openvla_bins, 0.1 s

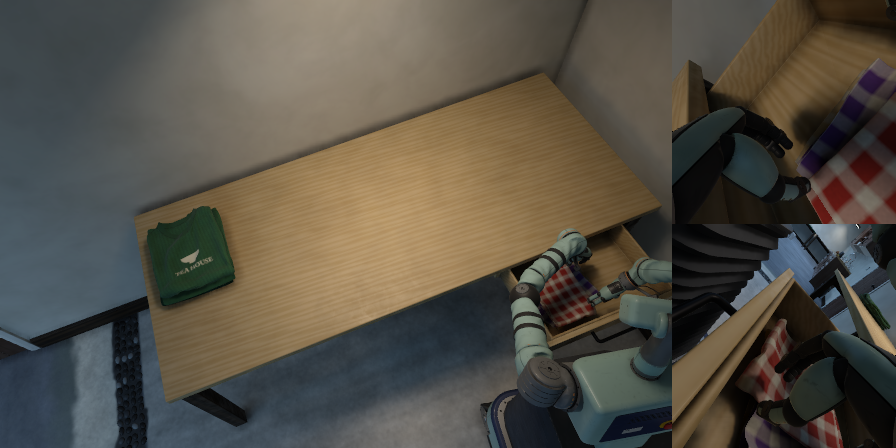R 920 273 1670, 0 52 85, -97 22 -13, 34, tips 13 16 105, 18 63 106, 3 63 105. L 880 142 1758, -3 54 84, -95 24 -19, 34, tips 13 -16 104, 18 -63 105, 3 -63 105. Base. Camera 2394, -9 -50 -86

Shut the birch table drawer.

127 123 119 128 128 128 109 128 128 128 128 128 128 128 128 128 126 122 119 129 131 126 108 128 128 128 128 128 128 128 128 128 128 128 128
